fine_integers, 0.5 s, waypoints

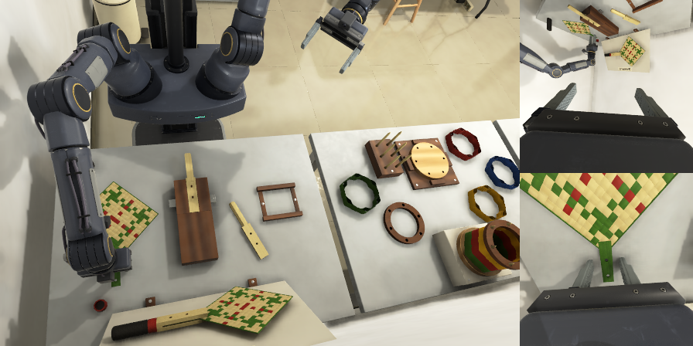R 654 -224 12, 0 0 -100, 0 100 0, 47. L 265 362 368, 67 -67 -31, 70 71 -2, 110. Base. Camera 835 -40 942, -39 25 -88, 20 96 19
65444,-22381,1200,10,-31408,-1,4746,26540,36229,36830,7203,17801,-5494,11000,0,0,0

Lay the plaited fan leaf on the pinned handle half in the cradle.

65465,-22392,1041,42,-31406,-30,32,26608,36209,36827,7222,17793,-5482,11000,-1,-4,2
